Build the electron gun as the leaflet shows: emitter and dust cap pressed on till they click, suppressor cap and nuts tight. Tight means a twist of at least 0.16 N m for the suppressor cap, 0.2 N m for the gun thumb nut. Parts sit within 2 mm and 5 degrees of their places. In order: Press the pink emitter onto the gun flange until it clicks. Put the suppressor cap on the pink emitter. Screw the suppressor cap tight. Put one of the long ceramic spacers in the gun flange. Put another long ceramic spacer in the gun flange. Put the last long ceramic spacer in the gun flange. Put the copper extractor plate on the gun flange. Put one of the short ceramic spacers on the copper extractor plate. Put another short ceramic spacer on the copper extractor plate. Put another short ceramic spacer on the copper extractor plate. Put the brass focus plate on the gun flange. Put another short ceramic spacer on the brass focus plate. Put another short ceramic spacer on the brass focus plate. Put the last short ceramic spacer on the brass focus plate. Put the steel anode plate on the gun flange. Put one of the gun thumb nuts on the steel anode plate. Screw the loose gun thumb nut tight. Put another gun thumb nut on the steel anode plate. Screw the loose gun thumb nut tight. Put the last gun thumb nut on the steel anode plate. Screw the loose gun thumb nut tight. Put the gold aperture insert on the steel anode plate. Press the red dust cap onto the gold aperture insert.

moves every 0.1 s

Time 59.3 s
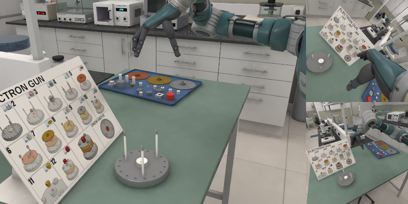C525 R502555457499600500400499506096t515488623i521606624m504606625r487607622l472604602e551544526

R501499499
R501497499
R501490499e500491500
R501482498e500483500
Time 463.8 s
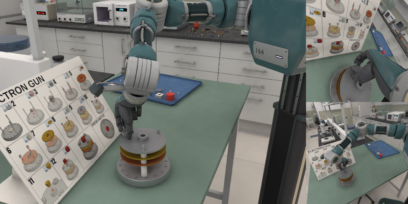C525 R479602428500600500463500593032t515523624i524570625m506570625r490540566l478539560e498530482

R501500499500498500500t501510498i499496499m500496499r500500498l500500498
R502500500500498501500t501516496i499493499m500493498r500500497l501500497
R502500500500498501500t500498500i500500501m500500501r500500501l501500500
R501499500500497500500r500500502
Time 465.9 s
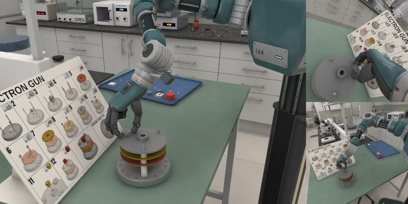C525 R479602428500600501412501452030t515525625i524569626m506570625r490540566l479539559e495519515

R501499500499454500500
R501499499498464500500e504488513
R500499499498473500500
R500498498499477500500
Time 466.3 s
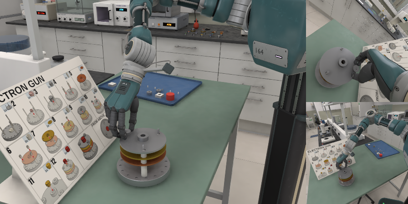C525 R479603428500600500452500412030t515525625i524569626m506570625r490540566l479539559e496514522

R500499499500479500500
R500499499500487501500
R501499500499495501500
hold
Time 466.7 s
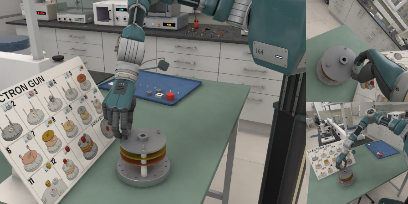C525 R479602428500600500471500404030t515524625i524569626m506570625r490540566l479539559e497513522

hold
hold
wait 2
R502501499e498509503
R502503499e498511505
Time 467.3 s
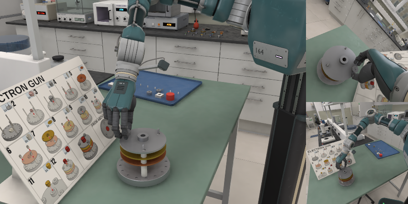C525 R479602428500600500471500404030t515524625i524569626m506570625r490540566l479539559e496514523

R501503500e498511504
R502500500e500500501
hold
hold
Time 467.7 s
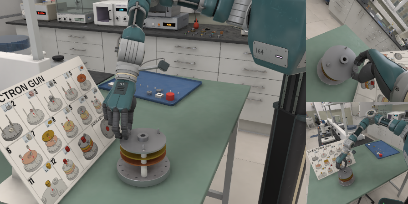C525 R479603428500600500471500404030t515524625i524569626m506570625r490540566l479539559e496515523

hold
R501500500
hold
Rt500503500i500497500m500498500
Rt500505500i500494500m500495500
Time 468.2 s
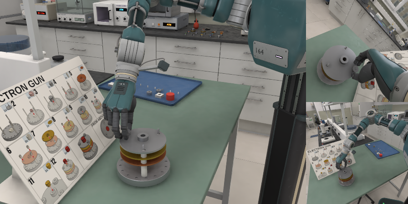C525 R479603428500600500471500404029t515525625i524568626m506569625r490540566l479539559e496515523

R501501500e499507504
Rt500501500i500494500m500495500e498510503
Ri500494500m500495500
R501501498500500500500i500494500m500495500
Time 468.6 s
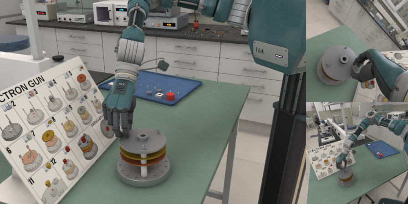C525 R479603428500600500471500404021t516526625i524561626m506562625r490540566l479539559e496517524

Ri500494500m500495500
Ri500500499m500495500
Rm500495500
Rt500508498i499495498m500498499
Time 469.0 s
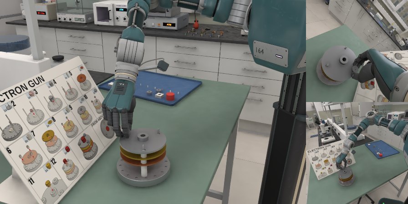C525 R479603428500600500471500404020t515525625i524560625m506558626r490540566l479539559e496517524

Rt501520494i498488497m500493496r500500498l500500498
Rt502531489i497483495m499488493r500500497
R502501500t503534487i497482493m499486492l501500497
Rm499486493r500500497l501501497
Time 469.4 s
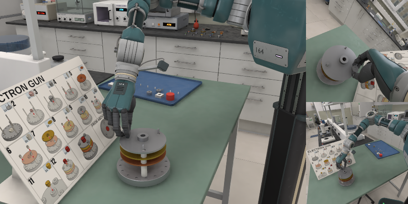C525 R479603428500600500471500404015t514527624i525557626m506558625r490540563l479539557e496517524

Rr500500497
Rt505532488r500500497l500500498
Ri494483493r500500497l500500498
hold
R503501500501501500500t506532488r500501497l500501498
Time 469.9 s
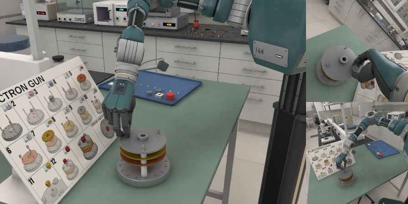C525 R479603428500600500471500404015t513527624i524557626m507558625r491540559l479540554e496517524

R503501500501510500500e499507501
R503502500501520500500e498516506
R503501501500526500500t508532487r499501498l500501498e497522504
R502501500500520500500
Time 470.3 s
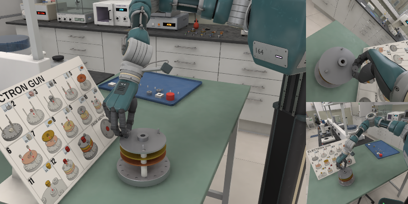C525 R479603428500600500448500414015t513528624i524558626m507558625r490541557l479541552e495522526

hold
Rt507532488i496481492r500502499
hold
R503501499501501500500
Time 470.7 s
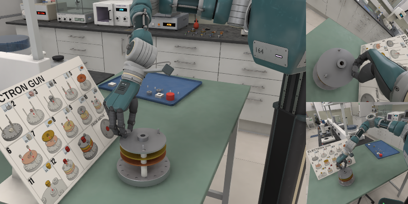C525 R479603428500600500442500418016t515527624i523558626m507557625r490543556l478541551e495523526

R503502500501516499500e498515497
R504502500501536499500
R504501500500533500500
R504502499500515501500
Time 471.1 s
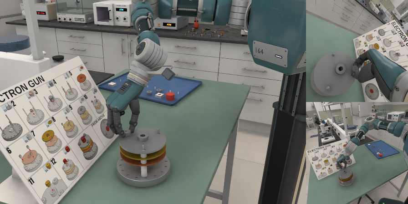C525 R478603428500600500417500444016t516527624i522558626m507557625r490543556l478541551e494528522

hold
hold
R504502499501524499500
R504502499501543499500e498505462
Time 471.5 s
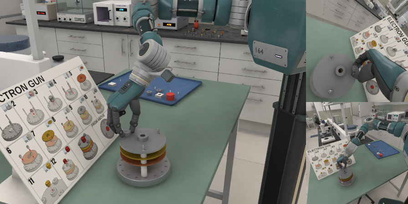C525 R478602429500600499409499459016t517528624i522559626m507557625r490543556l478541551e493530518

R504502498501531499500t503531488i498479491m499488494e499503472
R504502498501511499500
hold
Rt506532488i492483492m498487493
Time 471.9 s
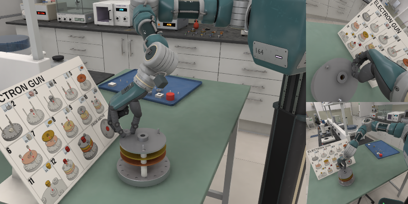C525 R479603429500600500401500486013t515528624i529554625m507558625r490543556l478541551e493530512

R503501498500504500500i492486494m499486493
R503502498500524500500
R503502499501540499500t506530488i495482492e502510465
R503502498501530499500
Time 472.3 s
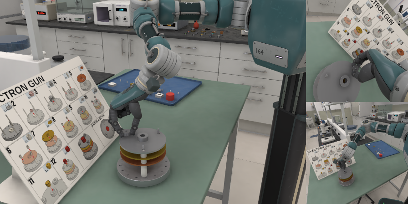C525 R479602429500600500401500517014t515529624i527556625m507559625r490543556l478541551e493532504

hold
R504502499500502500500
hold
hold
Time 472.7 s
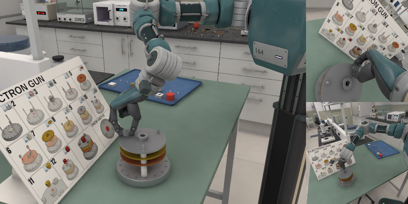C525 R479602428499600500404499527015t515528624i524557626m507559625r490543556l478541551e494533501

R503502498500523499500
R503503498500543498500e505512466
R503502498501532499500
hold
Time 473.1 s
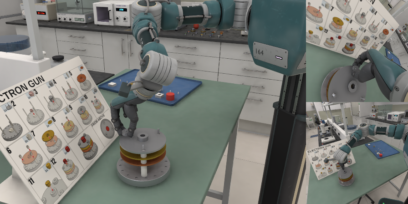C525 R479602429499600500422499563015t515528624i524557626m507559625r490543556l478541551e495535493

R504502498500502499500
hold
hold
R503503497500523500500e504498482
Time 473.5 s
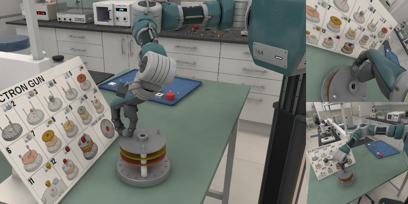C525 R479602429500600500423500564015t516528624i524557626m507559625r490543556l478541551e495536492

R503503498500543500500e508499470
R503502497500532500500
hold
hold
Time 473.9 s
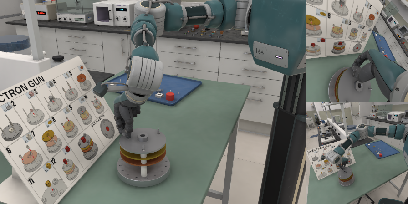C525 R479602429499600501456499590015t515529624i524557626m507560625r490543556l478541551e497535485

R503503497500513499500e503496490
R503503497500523499500
R503503497500517500500
R503503497499506500500t506529489i496480491m498485493
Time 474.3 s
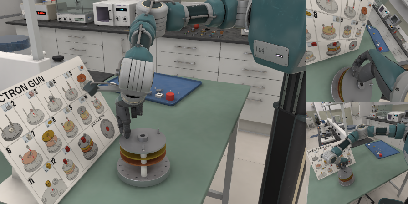C525 R479602429500600501476499597015t515529624i524558626m507560625r490543556l478541551e499535481

hold
hold
R502500499500500500500
hold
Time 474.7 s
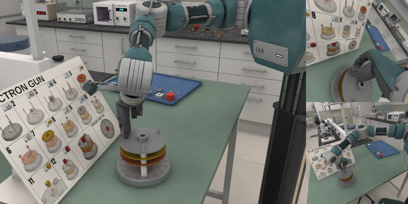C525 R479602429499600501477499597015t518529624i521559626m504558625r490543556l478541551e499535481

Rt502528489
hold
R501499500500500500500
hold
Rt500529489i499478490
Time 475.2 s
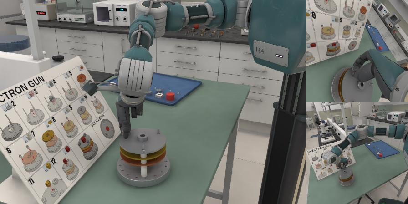C525 R479602429499600501476499597015t518529624i521559626m504558625r490543556l478541551e498535482

hold
R502500499
Rt498529489i503477490m501487494
hold
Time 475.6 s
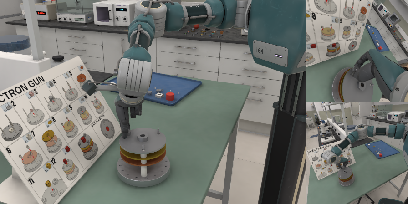C525 R478602429499600501477499597014t519529624i518558625m505558625r490543556l478541551e498535482

Rt497519494i502484494m500491496
Rt499505499i495497499m499497499
Rt500499500i493504500m499500500
Rt500499500m500501500
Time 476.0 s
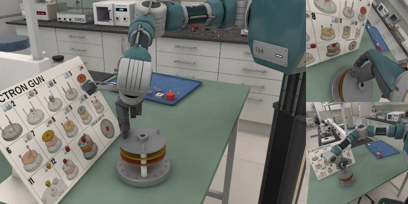C525 R478602429499600501477499597016t518527625i519558626m504559625r490543556l478541551e498535482

Rt500498500i496503500m500502500
R503500499t500498500i498502500m500502500
Rt498494500i500509500m500508500r500498504l500500502
Rt497493500i504510500m501509500l500499503
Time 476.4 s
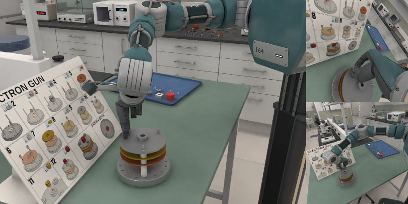C525 R478602429499600501477499597023t519525625i516563626m504563626r490543556l478541551e498535482

Rt496494500i504508500r500498507l501498506
Rt496496500i505504500l500499504
Rm501502500r500500503
Rt498500500i503500500m501501500r500500502l500500502
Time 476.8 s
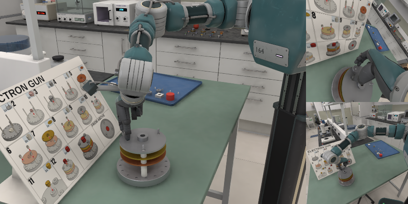C525 R479602429499600501476499597036t515519625i522571626m505570625r490541563l478540556e498535482

Rm501501500r500500502
Rt499502500
Rt499502499r500500502l500500502
Rt499502499
Rt500502499
R501500501t501501501l501499501
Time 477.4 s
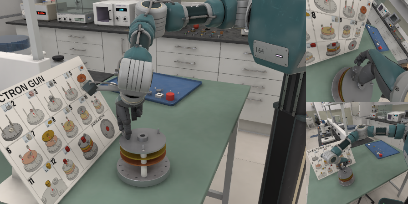C525 R479602429500600501477499597035t513521624i523571626m506571625r490541566l478540559e498535482

R501499501499500500500t502501501
hold
hold
R502500499t500501500
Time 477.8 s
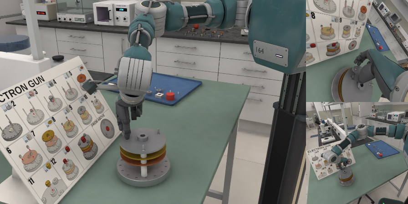C525 R478602429500600500477500597034t515522625i523571626m506571625r490541566l479539560e498535483

Rt500502500i501499500m500499500
R502501498500486500500t500502500
R503502497500467500500t500502500e498481507
R503503498500457500500
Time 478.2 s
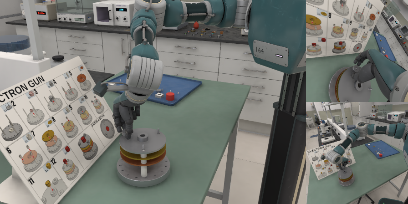C525 R479602428500600500448500585029t517526624i524570626m506570625r490541566l479539560e498531484

R503502499500454500500e495482520
R503502500500453500500t497498500
R502502500501453501500t496498500
R502502500501454501500t496497500
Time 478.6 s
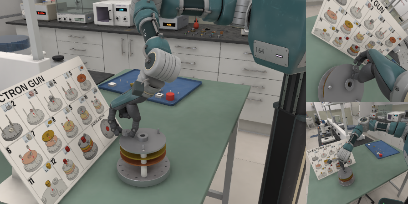C525 R479603428500600500405500532028t517527624i524570626m506570625r490541566l479539560e495524495

R502501500500454500500t495497500
R503501501500467500500
R502501501500486501500t497497501
Rt498497501
